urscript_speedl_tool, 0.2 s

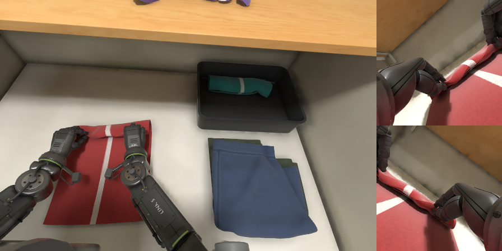R -162 557 306, -21 75 63, -11 -65 75, 0, tips 14 29 104, 18 42 106, 3 40 106, -11 38 102, -24 40 92. L -317 558 289, 13 75 65, -2 66 -75, 0, tips 13 -29 104, 18 -43 106, 3 -41 106, -11 -38 102, -23 -40 92. Base. Camera 590, 6 85 52, 100 -7 0

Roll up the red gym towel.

speedl(in_tool([0.001, -0.026, -0.016, 0.59, -0.03, -0.01]), a=5) # right
rq_move(255) # right
set_thumb([-0.014, -0.083, 0.071]) # right
set_index([0.011, 0.085, 0.047]) # right
set_middle([-0.008, 0.067, 0.028]) # right
set_ring([-0.005, 0.045, 0.005]) # right
set_little([-0.009, 0.041, 0.005]) # right
speedl(in_tool([0.003, 0.019, -0.015, -0.55, 0.01, 0.00]), a=5) # left
rq_move(255) # left
set_thumb([-0.016, 0.087, 0.071]) # left
set_index([0.012, -0.081, 0.049]) # left
set_middle([-0.005, -0.070, 0.027]) # left
set_ring([-0.005, -0.044, 0.008]) # left
set_little([-0.013, -0.044, 0.005]) # left
set_base([0.000, 0.000, 0.00])
